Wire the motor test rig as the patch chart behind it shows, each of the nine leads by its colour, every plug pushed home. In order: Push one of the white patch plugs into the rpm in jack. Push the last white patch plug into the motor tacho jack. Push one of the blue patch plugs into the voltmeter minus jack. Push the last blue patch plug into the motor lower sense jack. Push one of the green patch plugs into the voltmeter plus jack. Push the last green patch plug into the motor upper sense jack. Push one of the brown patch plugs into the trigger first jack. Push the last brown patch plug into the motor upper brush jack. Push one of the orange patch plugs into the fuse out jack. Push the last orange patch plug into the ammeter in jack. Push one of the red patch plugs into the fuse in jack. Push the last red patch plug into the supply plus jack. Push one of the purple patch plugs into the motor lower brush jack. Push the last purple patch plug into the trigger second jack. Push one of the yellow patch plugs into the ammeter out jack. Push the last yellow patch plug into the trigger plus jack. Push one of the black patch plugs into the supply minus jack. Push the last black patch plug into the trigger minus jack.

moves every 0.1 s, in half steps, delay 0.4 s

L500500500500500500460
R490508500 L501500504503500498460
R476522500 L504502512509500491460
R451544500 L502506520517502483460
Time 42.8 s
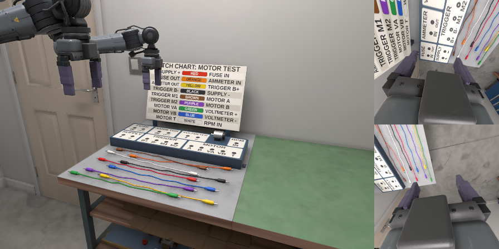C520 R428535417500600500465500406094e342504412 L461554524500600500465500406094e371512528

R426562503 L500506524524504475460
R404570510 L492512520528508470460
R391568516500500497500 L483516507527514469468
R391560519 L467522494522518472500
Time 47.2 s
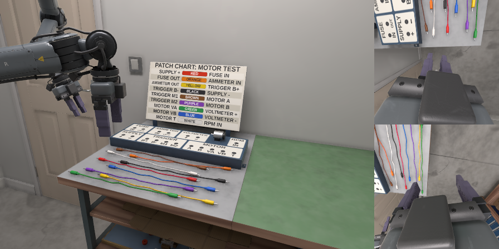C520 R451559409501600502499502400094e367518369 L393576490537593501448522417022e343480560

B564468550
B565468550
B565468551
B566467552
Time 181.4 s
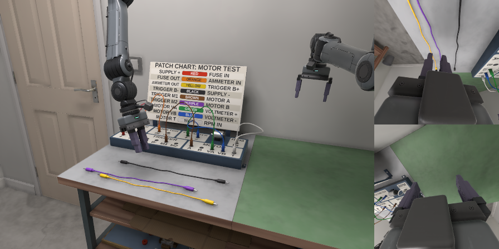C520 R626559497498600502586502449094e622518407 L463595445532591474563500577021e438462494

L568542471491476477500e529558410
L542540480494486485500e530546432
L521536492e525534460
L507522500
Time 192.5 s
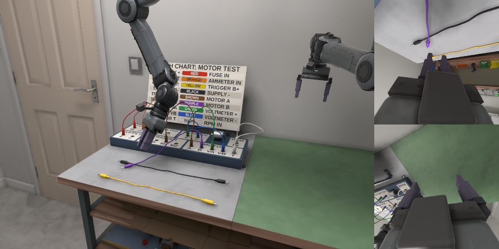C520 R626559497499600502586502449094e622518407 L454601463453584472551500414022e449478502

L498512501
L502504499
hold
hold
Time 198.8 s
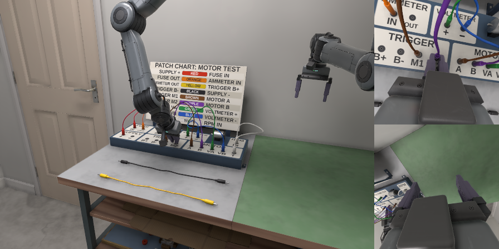C520 R626559497498600502586502449094e622518407 L487606496522577560594501465011e448487479

hold
hold
L502510496497500502500
L500500500498500501500
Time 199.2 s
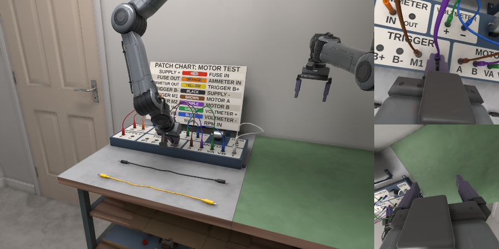C520 R626559497498600502586502449094e622518407 L487607495522576561594501465011e449488477

L500498500
L500496500500500500500
hold
hold
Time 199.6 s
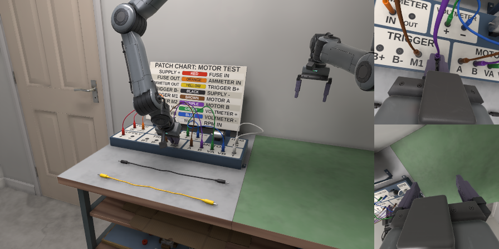C520 R626559497498600502586502449094e622519407 L487607495522577560594501465011e449488477

L500500500500500500500
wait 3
L500500500500500500511
hold
hold
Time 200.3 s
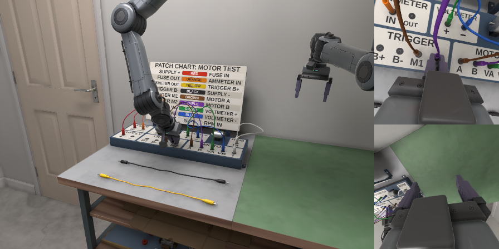C520 R626559497498600502586502449094e622518407 L487607495521577560594501465011e449488478

hold
L499500498
L495492489
L489482474498502501500
L481474457489514505500
L475470444477526509500
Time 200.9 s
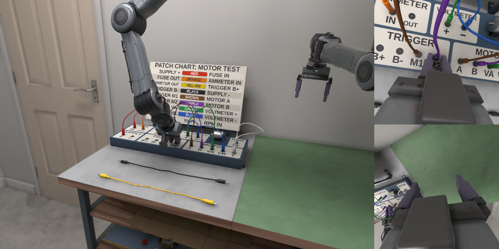C520 R626559497498600502586502449094e622518407 L487607496521577560594501465022e449488478

L468470442470534514500
L465474441470536517500
L464478442471538521500
L460482445470540524500
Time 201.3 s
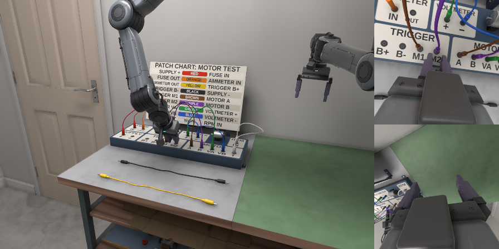C520 R626559497498600501586502449094e622518407 L485604490523580556592501461022e446484479

L460484450473538527500
L458486451474538529500
L456492453477538529500
L454494459479538530500
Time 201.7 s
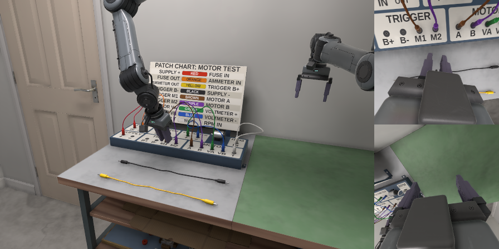C520 R626559497498600502586502449094e622518407 L477597477523593530578501438022e440470490

L454496459482538533500
L450498462483538534500
L452500460486538535500
L449502463490538537500
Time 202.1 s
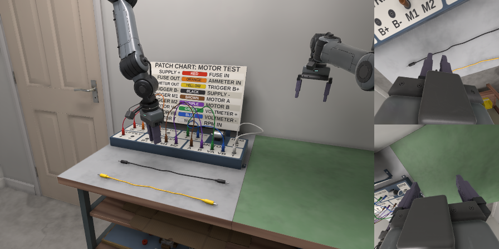C520 R626559497498600502586502449094e622518407 L468595466507600506556501417022e439463498

L447508464492538537500e511540485
L448512468494538536500
L446514470498538538500
L444518469501538539500
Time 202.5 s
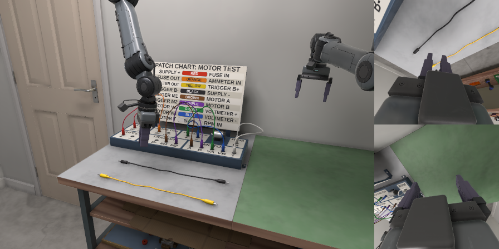C520 R626559497498600502586502449094e622518407 L457594457482598495529501404022e440464499

L446524470502536538500
L448530476507536537500
L456536480509534533500
L464542484508530529500
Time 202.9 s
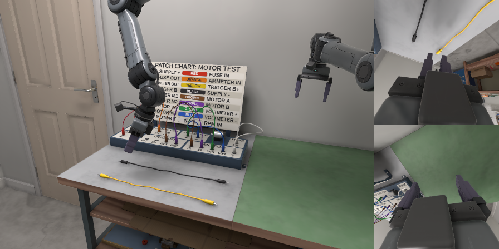C520 R626559497498600502586502449094e622519407 L445596450454589501500501400022e443474494

L476540490506518518500
L488536494
L492524499
hold
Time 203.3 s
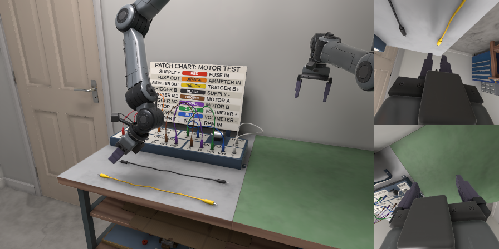C520 R626559497498600501586502449094e622519407 L434603444434573519472500404022e452490483

hold
hold
L475520513502502499500
L452538522
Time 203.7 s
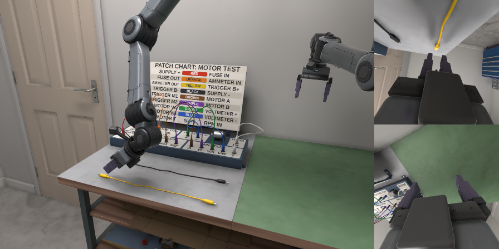C520 R626559497498600501586502449094e622519407 L430610442430566527464500407022e458498475

L464534516
L491524504
L500516500
L500510500
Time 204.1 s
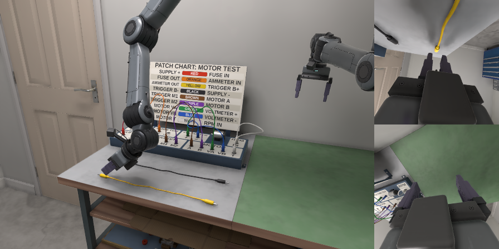C520 R626559497498600501586502449094e622519407 L426613444431567528464501407022e459498474

hold
L500502500
L500500500498500501478
hold
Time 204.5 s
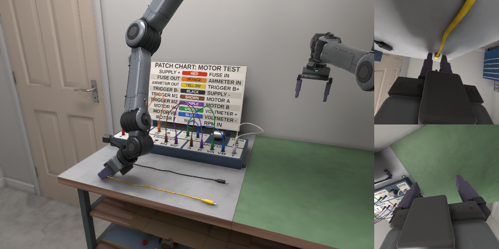C520 R626559497498600501586502449094e622519407 L423618445431567527464501407022e462501470

L500500500
hold
hold
hold
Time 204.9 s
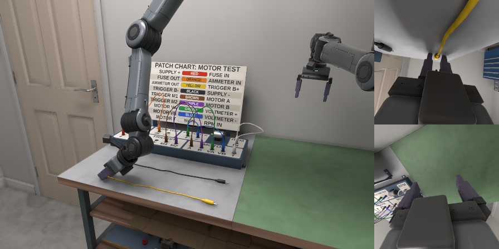C520 R626559497498600502586502449094e622519407 L423619445430567527464500407022e462501470

hold
hold
L501482502500500497500
L505462507499498496500
L504446519495488486500
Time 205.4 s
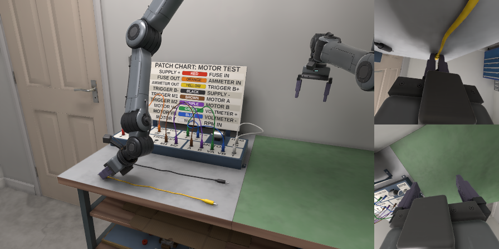C520 R626559497498600502586502449094e622519407 L423619445430567527464500407010e462501470

L515440531491478474500
L523440545490472465500
L531448554491468460500e447394587
L537456562493466456500
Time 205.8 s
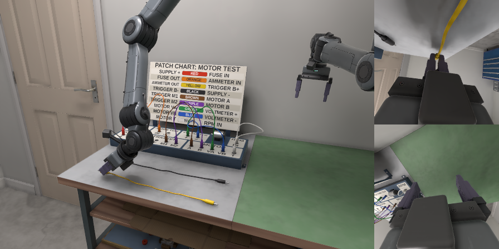C520 R626559497498600502586502449094e622519407 L424613446432569525466500406010e458498474

L540462567496466456500
L542470569499466457500
L546476571500466456500
L549480576505466455500
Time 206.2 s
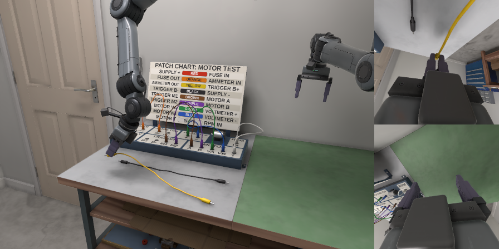C520 R626559497498600502586502449094e622519407 L429601456450586507487500401010e445477492

L550484577507466455500
L550488577509466457500
L550492580511466457500
L553496580515466460500
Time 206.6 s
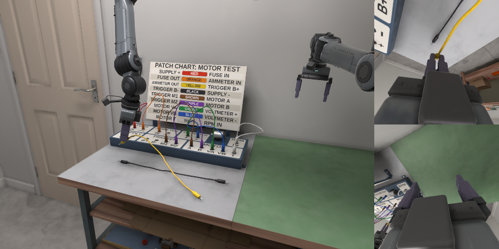C520 R626559497498600502586502449094e622519407 L439594472480598498513500401010e440458504

L554500579518466460500
L555504581521466460500
L556508583522466462500
L558516584524466465500
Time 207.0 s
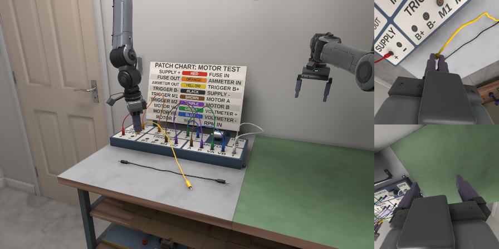C520 R626559497498600502586502449094e622519407 L450591489512599505538500408010e440450508

L559522583527468469500
L556528575526472474500
L549532566520478480500
L538528549512486489500e521550488
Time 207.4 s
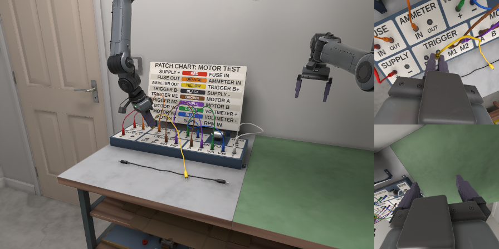C520 R626559497498600502586502449094e622519407 L462593508536590526561499420010e440455506

L523522533
L512512516
L502504503
hold
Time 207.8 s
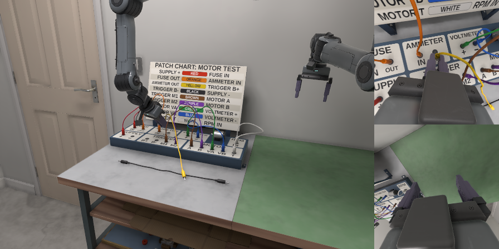C520 R626559497498600501586502449094e622519407 L474599523544576548574499433010e443470498

hold
L500506500
L501512502500500503500
L501514502
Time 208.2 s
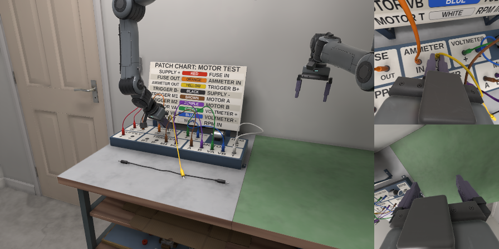C520 R626559497498600501586502449094e622519407 L476601526544575549575499434010e445474499

L501510502
L502510499
L500510500
hold
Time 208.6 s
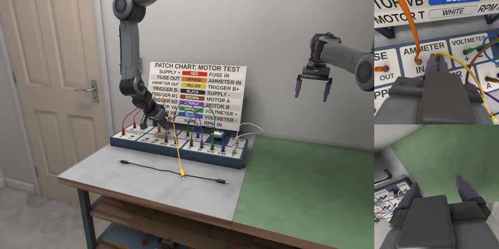C520 R626559497498600502586502449094e622519407 L476603527543576549575500434010e446475498

hold
L500512497497500502500
L501520494
L501526492497500502500
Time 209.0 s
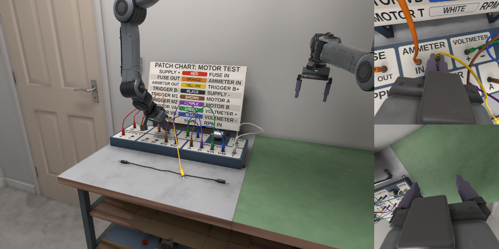C520 R626559497498600502586502449094e622519407 L476604527543576549575500434010e446477497

L502530489495500503500
L502530489
L503524488493500505500
hold
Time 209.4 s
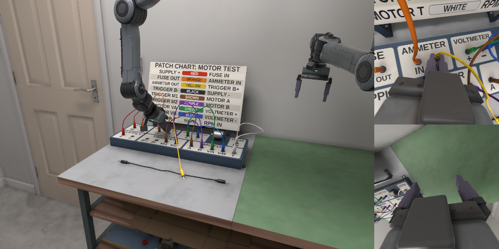C520 R626559497498600502586502449094e622519407 L476606527543576549575499434011e447478497

hold
L502512496495500503500
L501500502498500501500
L500498503
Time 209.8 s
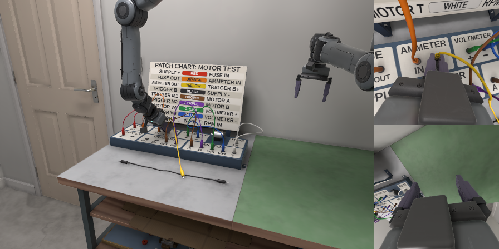C520 R626559497498600502586502449094e622519407 L476607527544575549575500434011e448480496

hold
hold
hold
L500498503500500500511
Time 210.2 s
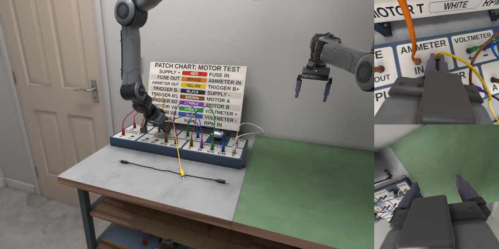C520 R626559497498600501586502449094e622519407 L476607527543576549575500434011e447480496

hold
hold
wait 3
L495496489
L482490478
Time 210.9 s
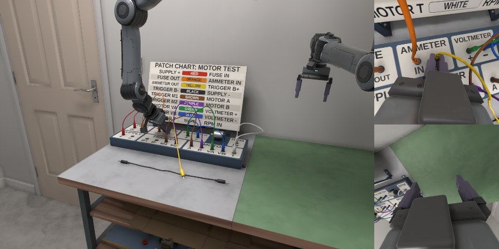C520 R626559497498600501586502449094e622519407 L476607527543576548575500434015e447479496

L463482458
L444478435
L426480417
L417486407
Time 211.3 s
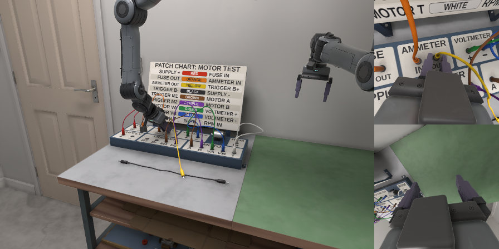C520 R626559497498600502586502449094e622519407 L475606526543576549575500434022e447479496

L413490402
L414496400e505530420
L421498404497492502500e505526425
L435496409493478507500e497502444
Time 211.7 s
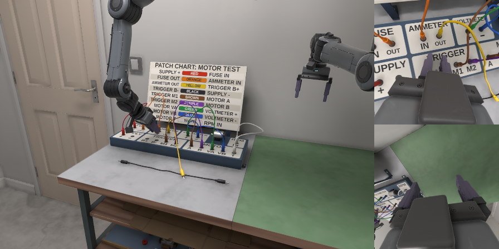C520 R626559497498600502586502449094e622519407 L462602511543576548575499434022e443476491

L454496422483468514500
L480496438471466518500
L506492454463468521500
L525492455459470522500
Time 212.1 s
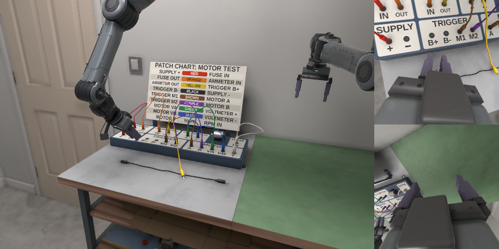C520 R626559497498600501586502449094e622518407 L444600489540578549578499437022e443480475

L543492454457472519500
L560490457454472515500
L576490458454472511500
L590492460453472509500
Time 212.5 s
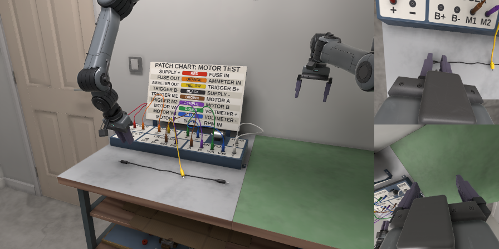C520 R626559497498600502586502449094e622519407 L441599475517592537591500459022e438471480

L601494460451472508500
L610496465453474506500
L612504467454474504500
L613516469453474499500
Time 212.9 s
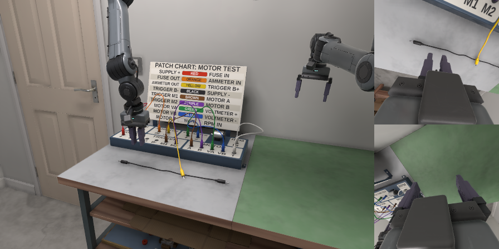C520 R626559497498600502586502449094e622519407 L455597465502600506598499480022e438462494

L603530473454478498500e540580498
L586544480459482497500
L561550489470486499500
L533546494484494499500
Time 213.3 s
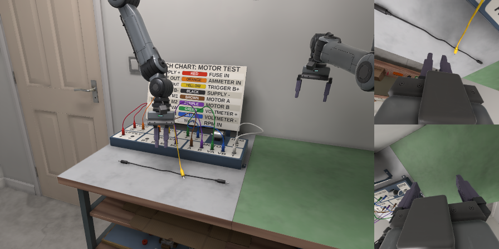C520 R626559497499600502586502449094e622519407 L478597457500596471600500500022e441465500

L513534498
hold
hold
hold
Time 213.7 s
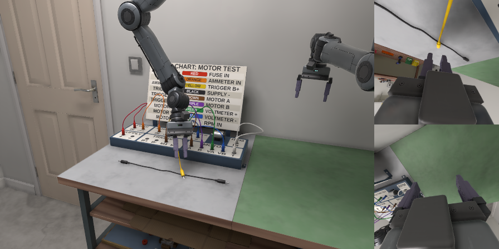C520 R626559497499600502586502449094e622519407 L495606453507585448599500513022e450482498

L501520484500488500500
L502538472500476500500
L500536476500482500500
L501526494
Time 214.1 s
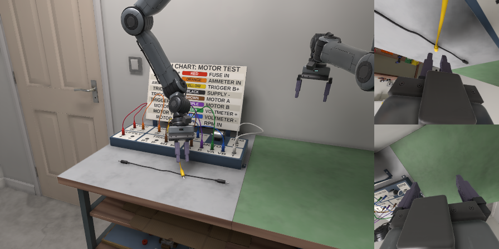C520 R626559497498600502586502449094e622519407 L495609453507585447599500512022e453486497

L502518503
L500510500
L497504500
L498502501
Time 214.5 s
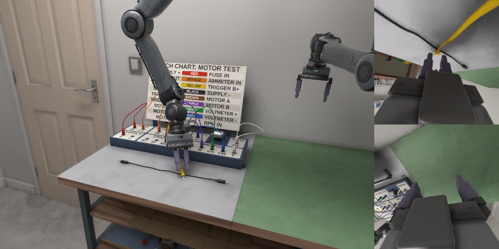C520 R626559497498600501586502449094e622519407 L495616449513585448597500524022e454489492

hold
L500500500500500500478
hold
hold
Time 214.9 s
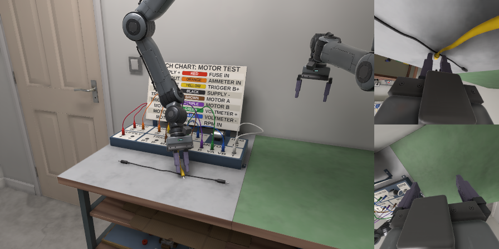C520 R626559497498600502586502449094e622519407 L496618449513585449597500524022e455491491

hold
hold
hold
hold
hold
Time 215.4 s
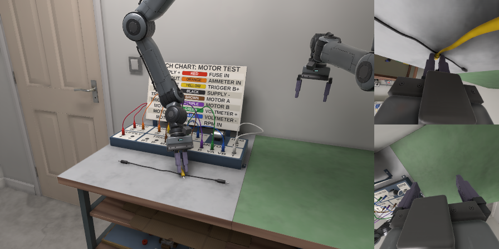C520 R626559497498600502586502449094e622519407 L496618449513585449597500524012e455491491

L498480501
L493458505504502502500
L480438517518508504500
L468426528533512506500
L453428541543516506500
L442438553548518505500
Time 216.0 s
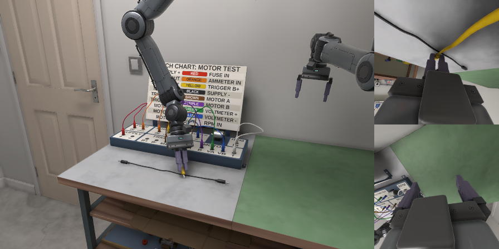C520 R626559497498600502586502449094e622519407 L495615449512585449597500523011e454490491

L437450563552518504500
L432462566554518503500
L429474573553518502500
L428484578553518499500
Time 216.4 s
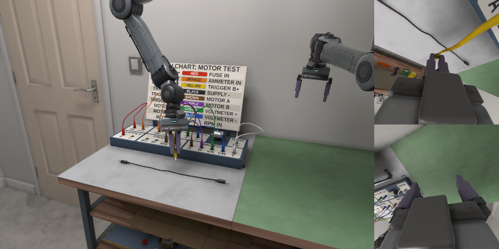C520 R626559497498600502586502449094e622519407 L487600457504596472599499513011e444474496

L429494583555520498500
L434500586555520498500e498524467
L440512592554520493500
L447522597553520492500
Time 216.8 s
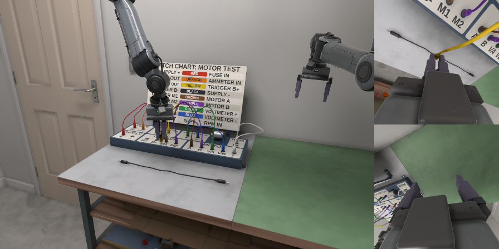C520 R626559497498600502586502449094e622519407 L472592472501599510600499500011e438461497

L458530589544516493500
L476536581533512494500
L491534563519506496500
L500528537
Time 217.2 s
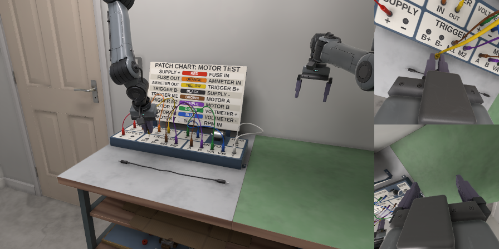C520 R626559497498600502586502449094e622519407 L458593491509587548599499484011e438465491

L500516517
hold
L500500500
hold
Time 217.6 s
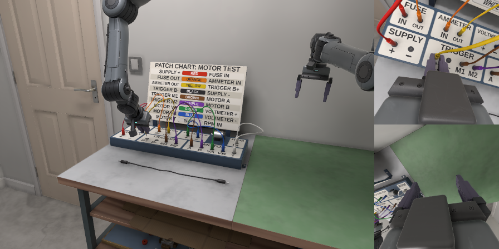C520 R626559497498600501586502449094e622519407 L453600507516575564597499477011e441476482

hold
L500506500
L500512500503500500500
L502512499
L500510497
